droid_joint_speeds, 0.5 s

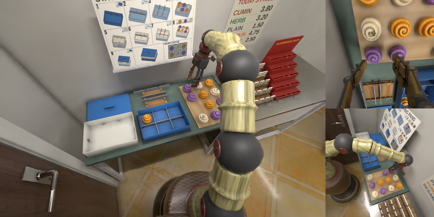R joints 6 36 17 60 10 76 -115, 728 -28 110, -13 19 -97, -96 -27 8, 68. Torso joints 58. Base. Camera 52 188 769, 57 -2 -82, -3 -100 0

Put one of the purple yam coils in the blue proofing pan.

[-0.03, 0.10, 0.00, -0.07, 0.01, -0.04, 0.02, 0.48, 0.000, 0.000, 0.000, 0.000]
